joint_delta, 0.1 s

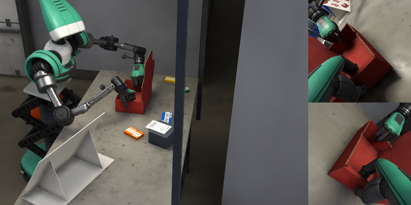R joints 55 36 -34 105 75 -86 -49, 523 -105 823, 18 -4 -98, -1 100 -4, 4, tips 13 35 124, 23 53 123, 7 54 122, -10 44 55, -22 42 51. L joints 67 53 -51 105 94 -71 -54, 517 133 824, 18 -2 -98, 3 100 -1, 3, tips 16 -34 124, 23 -53 124, 5 -51 124, -10 -43 56, -22 -42 51. Torso joints 153. Base. Camera 1139 -2025 2071, -20 83 -52, 97 23 0

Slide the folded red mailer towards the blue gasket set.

R501496499500501501506497t501514496i499497499m499496498r500499500l500499501 L497501501501503501496497t499486496i499505498m500505497r500500500l500500501 B500500500
